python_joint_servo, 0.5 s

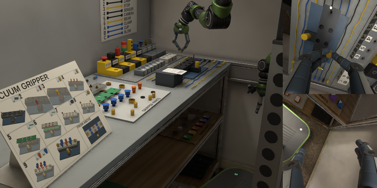R joints 14 -34 74 14 -48 16, 147 -236 720, 44 -24 -87, 64 -60 49, 126, tips 0 -75 146, 12 74 147, -12 74 147. L joints -35 20 77 -33 -81 -116, 551 -42 1004, -5 -2 -100, 87 48 -5, 5, tips 0 12 145, 12 -9 146, -12 -10 146. Torso joints 823. Base. Camera -642 1526 1440, 65 -67 -35, -71 -70 1
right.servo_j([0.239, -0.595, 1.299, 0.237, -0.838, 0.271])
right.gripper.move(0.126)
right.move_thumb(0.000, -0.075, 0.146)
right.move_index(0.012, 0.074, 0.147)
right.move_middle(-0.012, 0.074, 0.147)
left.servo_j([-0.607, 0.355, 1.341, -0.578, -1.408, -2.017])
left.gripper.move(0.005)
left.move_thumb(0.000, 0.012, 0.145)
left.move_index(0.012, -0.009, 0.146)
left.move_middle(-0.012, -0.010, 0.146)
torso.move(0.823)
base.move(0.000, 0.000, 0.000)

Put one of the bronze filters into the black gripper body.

right.servo_j([0.229, -0.596, 1.300, 0.239, -0.837, 0.279])
left.servo_j([-0.698, 0.467, 1.007, -0.620, -1.249, -1.845])
left.gripper.move(0.000)
left.move_thumb(0.000, 0.005, 0.142)
left.move_index(0.012, -0.004, 0.144)
left.move_middle(-0.012, -0.003, 0.144)
